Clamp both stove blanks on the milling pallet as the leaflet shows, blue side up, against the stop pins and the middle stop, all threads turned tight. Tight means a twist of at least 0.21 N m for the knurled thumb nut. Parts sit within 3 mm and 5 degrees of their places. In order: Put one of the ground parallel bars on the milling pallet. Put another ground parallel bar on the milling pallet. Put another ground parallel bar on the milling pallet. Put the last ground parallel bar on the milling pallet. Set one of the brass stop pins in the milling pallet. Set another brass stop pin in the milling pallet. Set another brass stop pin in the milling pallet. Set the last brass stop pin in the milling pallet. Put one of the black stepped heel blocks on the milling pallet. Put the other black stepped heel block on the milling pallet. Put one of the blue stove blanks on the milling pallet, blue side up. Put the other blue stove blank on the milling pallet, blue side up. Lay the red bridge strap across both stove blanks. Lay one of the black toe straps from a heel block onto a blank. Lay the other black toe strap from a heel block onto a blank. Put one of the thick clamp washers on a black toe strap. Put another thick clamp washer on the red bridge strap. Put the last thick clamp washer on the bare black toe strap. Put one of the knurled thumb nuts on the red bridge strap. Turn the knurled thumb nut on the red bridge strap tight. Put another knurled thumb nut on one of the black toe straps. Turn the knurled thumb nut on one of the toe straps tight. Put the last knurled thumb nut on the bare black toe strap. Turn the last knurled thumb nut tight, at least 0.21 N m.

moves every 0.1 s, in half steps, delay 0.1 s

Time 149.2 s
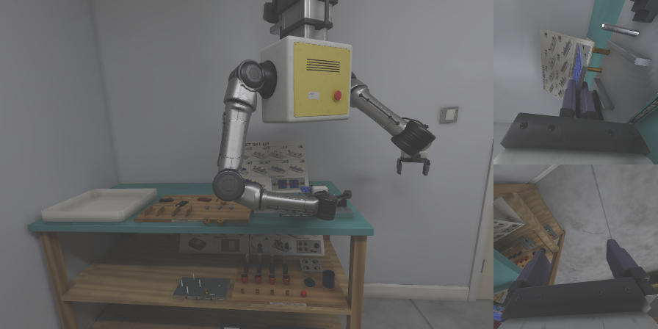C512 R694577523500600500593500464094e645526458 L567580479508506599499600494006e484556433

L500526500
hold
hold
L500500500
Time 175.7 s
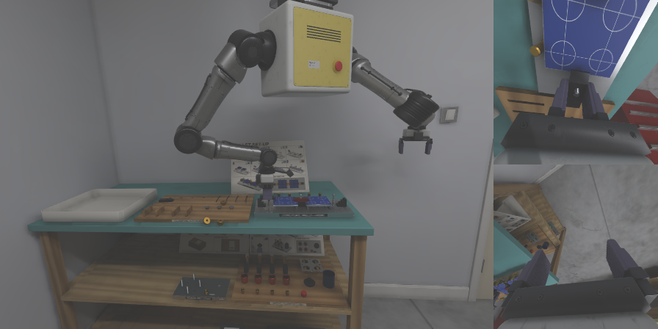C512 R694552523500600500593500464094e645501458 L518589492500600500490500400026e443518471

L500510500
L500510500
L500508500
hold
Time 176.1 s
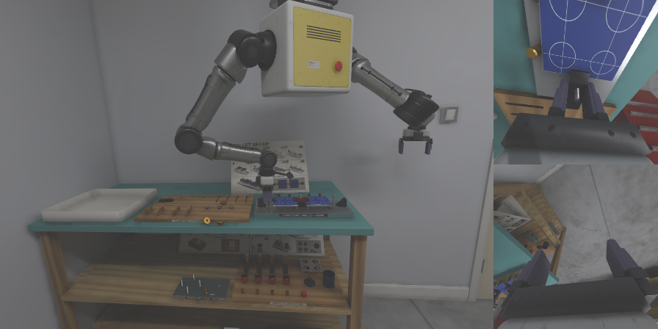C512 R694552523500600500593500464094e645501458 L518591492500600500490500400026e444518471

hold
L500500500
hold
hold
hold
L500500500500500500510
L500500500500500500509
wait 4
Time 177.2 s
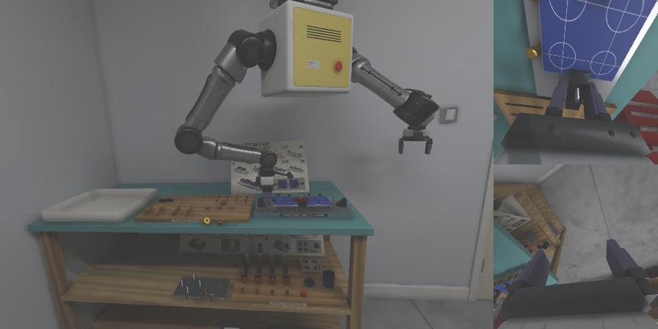C512 R694552523500600500593500464094e645501458 L518591492500600500490500400035e444518471

L500492500
L500474500
L485462504
L453460512500498500500
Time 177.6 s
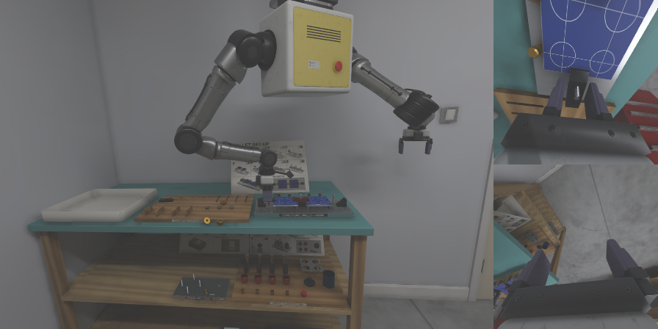C512 R694552523500600500593500464094e645501458 L518589492500600500490500400035e443518471

L413470521500498500507
L386486530500496500500
L374498533
L371500534500496500500
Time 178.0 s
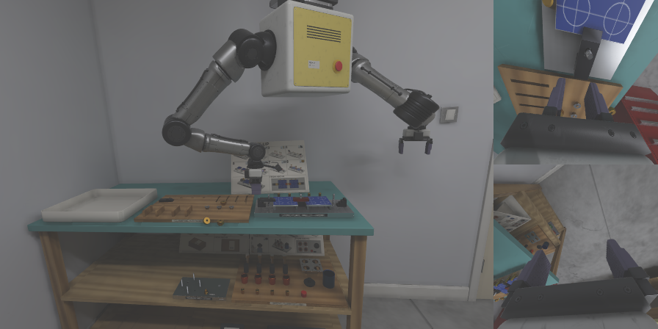C512 R694552523500600500593500464094e645501458 L503583496500600500492500400035e432508468

L370500533
L368502534500496500500
L368502534
L368502534499496502500
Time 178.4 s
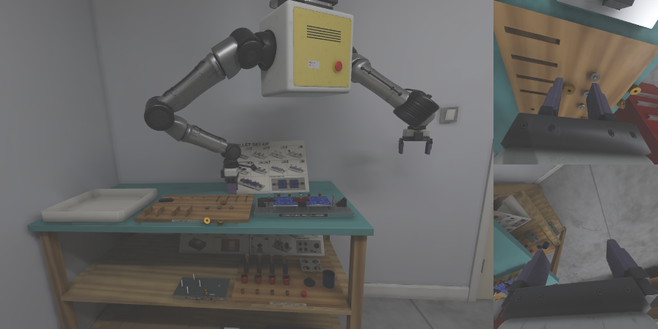C512 R694552523500600500593500464094e645501458 L477583503500600500494500400042e420493463

L368500534499496502500e473446497
L368500534500496500500
L368500534500496500500
L370502533500496500500
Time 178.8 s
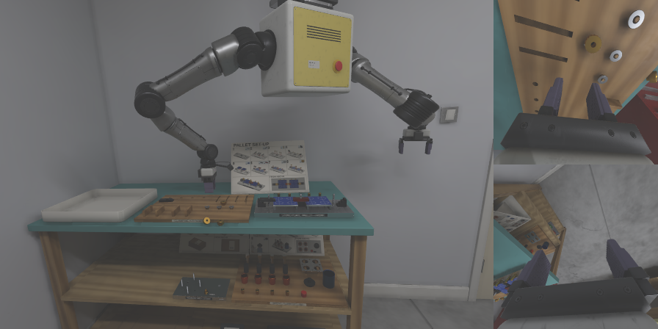C512 R694552523500600500593500464094e645501458 L450583510500600500497500400042e415482461

L370500536
L368500534500496500500
L368500534
L371502534499496502500
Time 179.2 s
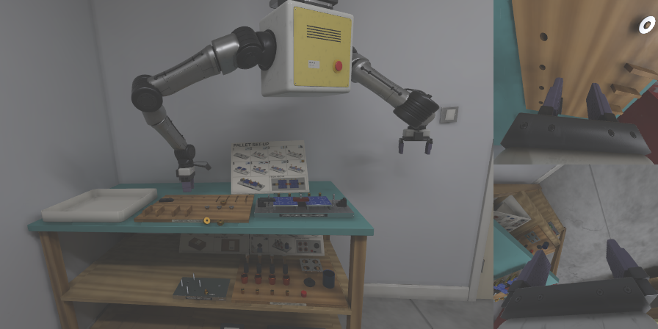C512 R694552523500600500593500464094e645501458 L423584517500600500500500400042e413477463

L381508531
L406524526502498501500
L437540515
L471548507
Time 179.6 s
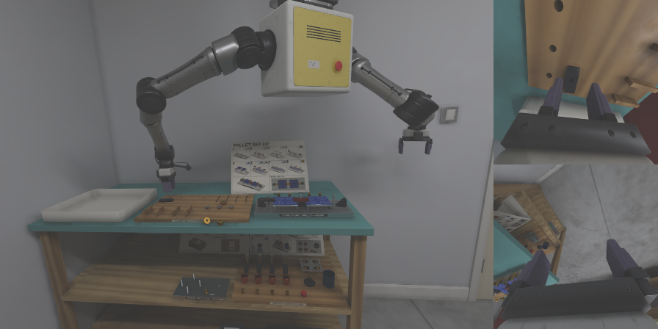C512 R694552523500600500593500464094e645501458 L398586524500600500502500400042e414480470

L492542502499500502500
L501524498
hold
hold
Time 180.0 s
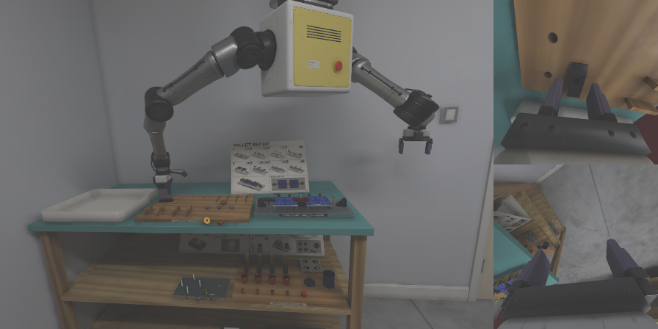C512 R695552523500600500593500464094e645501458 L395593525500600500502500400042e417486475

hold
hold
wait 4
L501512498
L501522498
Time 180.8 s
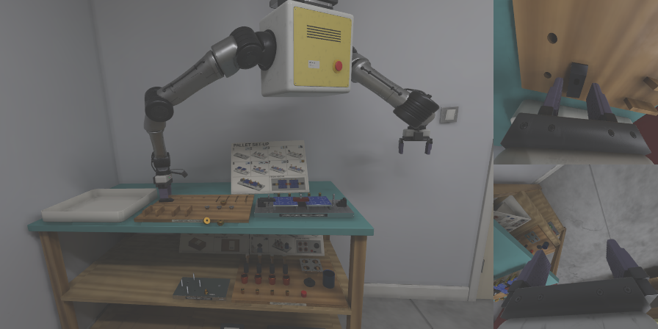C512 R694552523500600500593500464094e645501458 L395593525500600500502500400042e417486475

L503528499501500498500
L502524501501500498460e510516517
L500516500500500500460
L499508502500500500460
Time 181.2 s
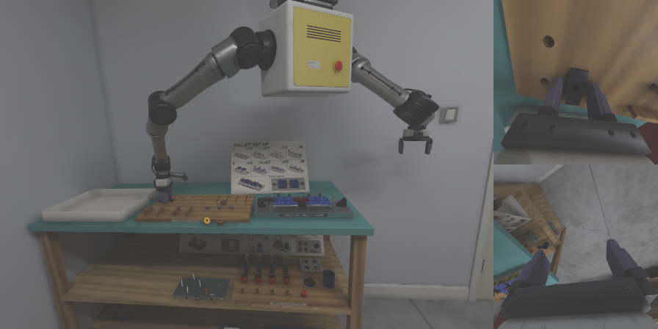C512 R694552523500600500593500464094e645501458 L395598524501600500502500400042e420490477

hold
L500502500500500500460
hold
L500500500
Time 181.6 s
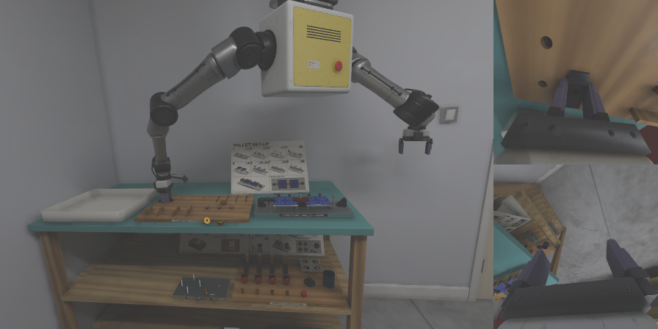C512 R694552523500600500593500464094e645501458 L395599524500600500502500400026e420490478

hold
hold
L500478500
L501454498
L504420498
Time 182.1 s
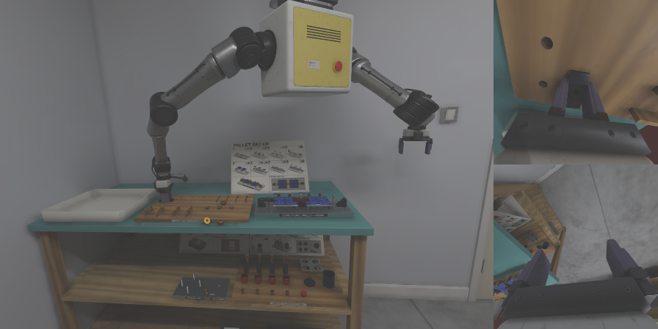C512 R695552523500600500593500464094e645501458 L395598524501600500502500400026e419489478

L519404496500496500500
L556418489500478500500
L593448483498456499500
L624478477498442499500
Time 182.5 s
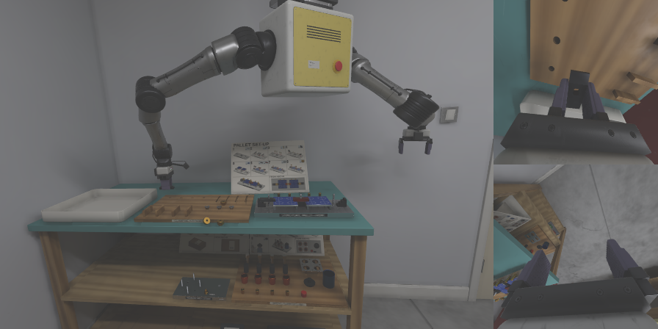C512 R694552523500600500593500464094e645501458 L399581523499600500508500400026e412476468

L633494474500438500500e500498476
L638502470501438498500
L639502473501438498500
L636500473499438497500
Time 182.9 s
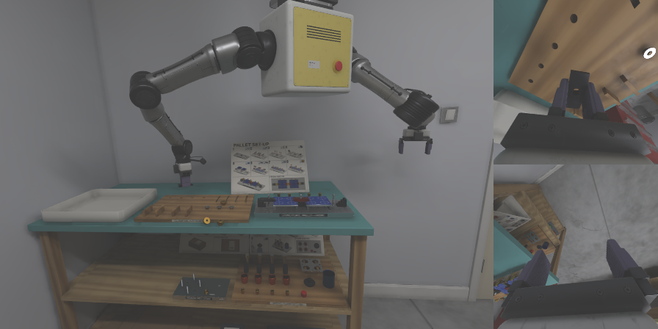C512 R694552523500600500593500464094e645501458 L426579518499600500548501412026e412475462

L636502473498438499500
L636502473500438500500
L638502474500438500500
L636500473500438500500
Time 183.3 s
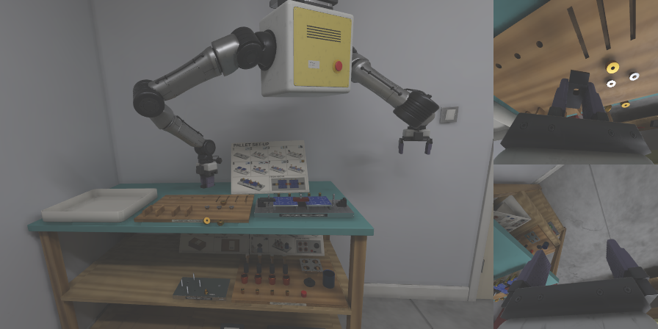C512 R694552523500600500593500464094e645501458 L453579512500600500580500440026e415483460

L635500475500438500500e538570511
L636502473500438500500e547576512
L636502473500440500500e559582509
L636500473501440498500e571586502
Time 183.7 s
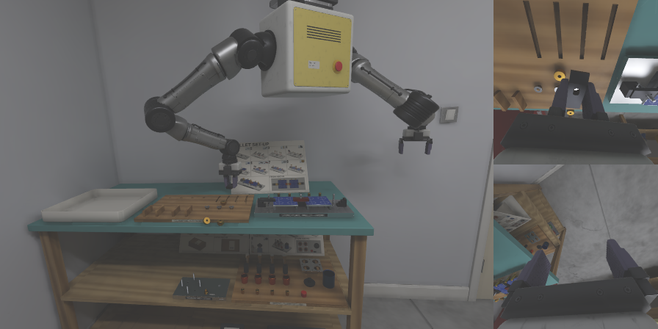C512 R694552523500600500593500464094e645501457 L481579507499600500598501480026e423498462

L636500473501438498500e582588500
L634502472500438500500
L636502473500440500500
L636502473500440500500
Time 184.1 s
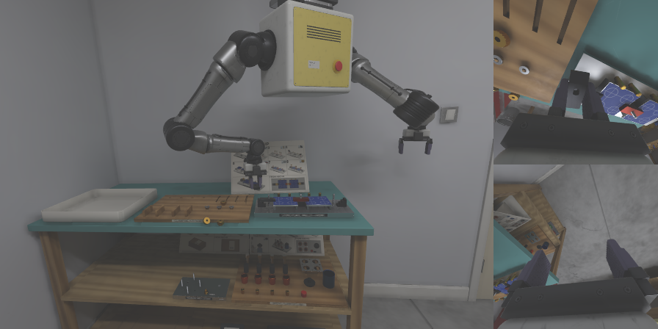C512 R694552523500600500593500464094e645501458 L509579501500600500597500523026e440516461

L634500472500440500500e623570479
L637500472500438500500e629560476
L636500473500438500500e635550471
L636500473501440498500e640538464
